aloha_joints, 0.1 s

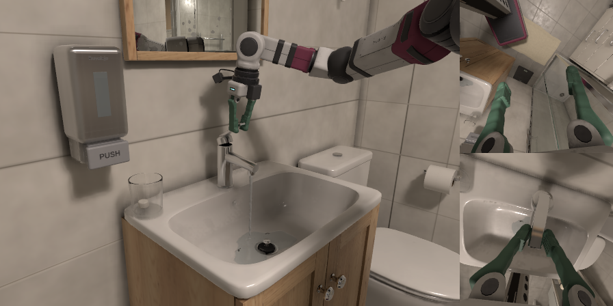R joints 23 68 73 -122 97 34, 433 -504 1029, 12 -12 -98, -70 -71 0, 21. L joints 2 131 128 -55 68 -150, 270 288 1177, 0 0 -100, 0 100 0, 100. Torso joints 834. Camera 456 365 1208, 0 -96 -28, -100 0 0
[0.029, 2.278, 2.226, -0.960, 1.188, -2.610, 1.00, 0.406, 1.189, 1.270, -2.125, 1.696, 0.596, 0.21, 0.834]

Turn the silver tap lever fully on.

[0.025, 2.282, 2.226, -0.958, 1.183, -2.613, 1.00, 0.408, 1.191, 1.271, -2.128, 1.692, 0.596, 0.40, 0.835]
